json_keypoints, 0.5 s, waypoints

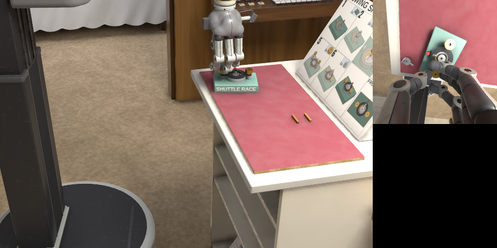R 524 0 78, 0 0 -100, 29 -96 0, 16, tips 0 -18 176, 30 -4 167, 0 21 177, -30 -4 167. Base. Camera 386 -1414 717, 2 86 -51, 100 -2 -1
{"arm": {"points": [524.1, 0.0, 198.5, 518.7, 17.2, 78.5, 529.0, -16.9, 78.5], "thumb": [0.0, -18.1, 176.2], "index": [30.3, -3.5, 166.9], "middle": [0.0, 20.8, 177.1], "ring": [-30.3, -4.0, 167.1]}, "base": [0.0, 0.0, 0.000]}

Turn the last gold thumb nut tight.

{"arm": {"points": [525.6, -0.3, 198.1, 532.2, 7.8, 78.1, 519.4, -8.3, 78.1], "thumb": [0.0, -12.0, 174.0], "index": [30.3, -3.2, 167.7], "middle": [0.0, 12.2, 173.7], "ring": [-30.3, -3.2, 167.2]}}
